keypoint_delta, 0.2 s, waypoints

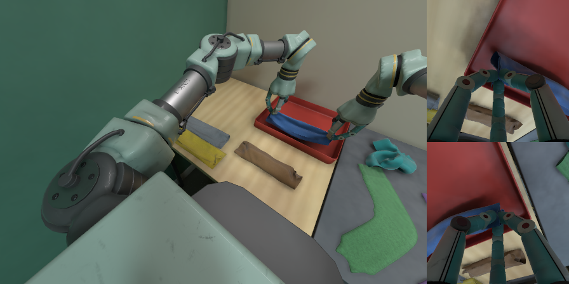R 449 398 356, 0 100 0, -16 0 -99, 2, tips 0 -11 147, 4 3 148, -9 5 147. L 264 397 509, 0 100 0, 93 0 36, 2, tips 0 10 147, 6 -4 147, -9 -3 147. Base. Camera 481, 0 77 64, 100 0 0

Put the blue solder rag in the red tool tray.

R501511499501500506499501496t500516491i480488485m519489488 L500511500496501498504501501t500487493i483510488m519509488 B500500500
